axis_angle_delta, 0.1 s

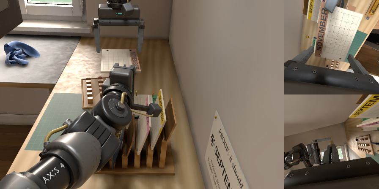R 462 21 287, 18 98 0, 0 0 -100, 4. L 420 134 305, 0 0 -100, -99 -12 0, 110. Base. Camera 484 -581 602, 1 84 -54, 100 1 4

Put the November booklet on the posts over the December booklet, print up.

right position: 0.0 0.0 0.0; rotation: 0.98 -0.20 0.06 0.1; gripper: 0.0
left position: 0.0 0.0 -0.9
base: 0.0 0.0 0.0
